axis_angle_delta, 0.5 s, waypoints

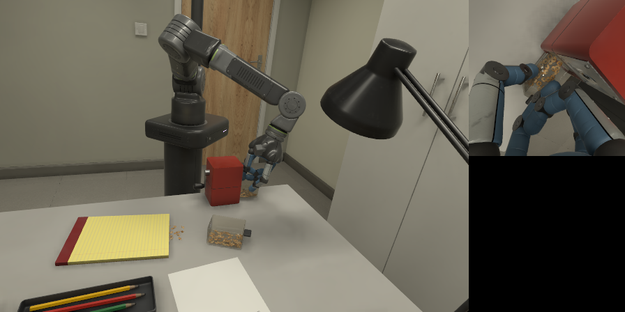R 424 -284 48, -28 -25 -93, -70 72 2, 51, tips 0 -26 146, -20 0 94, 1 41 149, 12 0 125. Camera 663 -976 427, -36 85 -38, 90 42 9

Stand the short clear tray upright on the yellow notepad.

position: 2.2 2.0 3.8; rotation: 0.84 -0.52 -0.18 2.7; gripper: 3.6; thumb: 0.0 0.8 -0.3; index: 0.0 0.0 0.0; middle: 0.0 -1.0 -0.2; ring: 0.2 0.0 -0.1
